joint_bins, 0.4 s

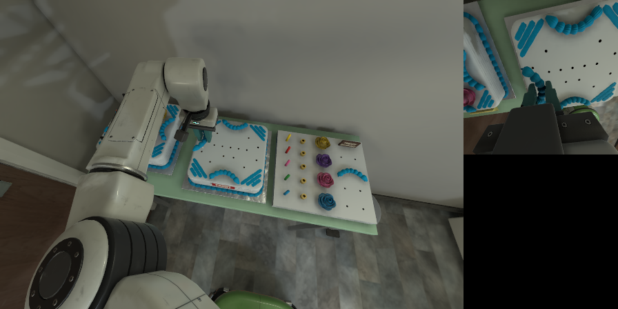R joints -77 71 85 70 -71 -88 7, 777 344 113, -1 -1 -100, 1 -100 1, 20. Torso joints 505. Base. Head 10 64. Camera 503 206 579, 43 8 -90, 17 -99 0

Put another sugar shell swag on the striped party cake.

128 126 128 123 131 132 133 50 128 128 128 128 128 128
